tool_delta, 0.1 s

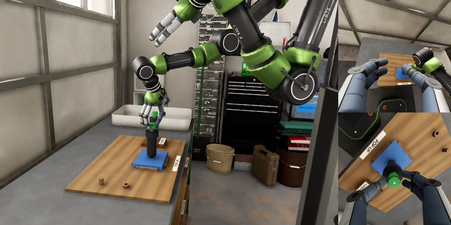R -59 317 1018, -8 100 -3, -72 -8 -69, 30, tips 0 -24 145, 12 23 147, -12 23 147. L -30 -18 783, -66 68 32, 26 -19 95, 28, tips 0 23 145, 12 -22 146, -12 -22 147. Base. Camera 1295, 1 25 97, 100 -3 0

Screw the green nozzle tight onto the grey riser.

R500499499501501429499t500500500i500500500m500500500 L500500500500500500501t500500500i500500500m500500500 B500500500
